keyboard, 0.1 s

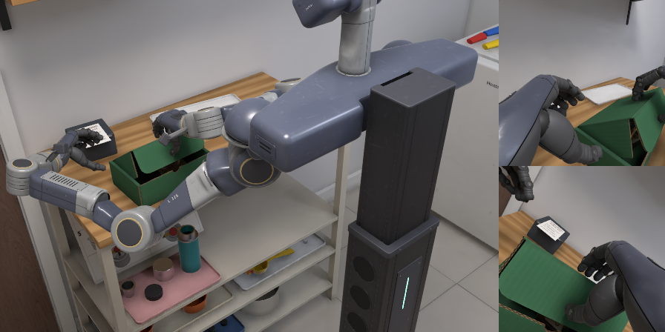R -242 841 1302, -27 91 32, -58 -42 70, 51, tips 15 14 125, 21 80 125, 4 80 125, -12 80 121, -27 81 109. L -404 822 1232, 65 61 46, 22 43 -88, 73, tips 15 -3 124, 21 -91 125, 4 -91 125, -13 -91 121, -27 -91 108. Base. Camera 994, -1 58 82, 100 2 0

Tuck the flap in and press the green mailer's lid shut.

R> i1 j1 x9 thumb 0 1 -1 L> a1 r1 s1
